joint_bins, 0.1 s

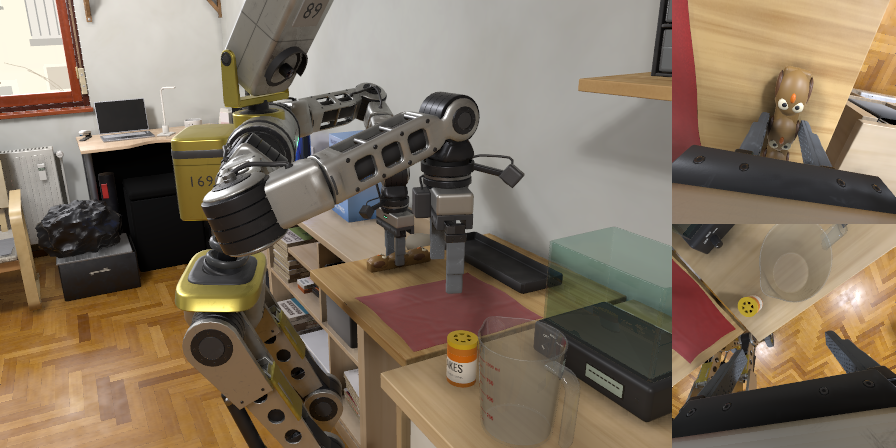R joints 139 88 -119 112 -81 107 -155, 332 -421 239, 0 0 -100, 0 -100 0, 110. L joints 98 41 -124 125 -102 63 -74, 326 152 25, 0 0 -100, -35 94 0, 41. Torso joints 392. Base. Camera 175 -1191 568, 1 95 -32, 100 -2 -4

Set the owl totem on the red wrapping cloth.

121 115 125 126 132 115 148 232 136 130 133 132 139 134 125 73 128 128 128 128
